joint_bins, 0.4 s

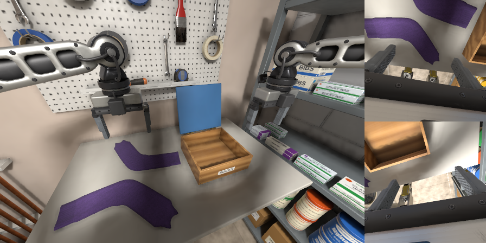R joints -22 121 25 99 -62 86 -159, 400 -389 252, 0 0 -100, 0 -100 0, 110. L joints 109 20 -90 83 -73 98 -116, 462 57 259, 0 0 -100, 0 -100 0, 110. Torso joints 466. Base. Head -15 31. Camera 127 -23 473, 83 -22 -51, -26 -97 0

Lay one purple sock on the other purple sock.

129 127 128 128 128 129 128 255 128 127 128 127 128 128 128 255 128 130 128 146 128 128
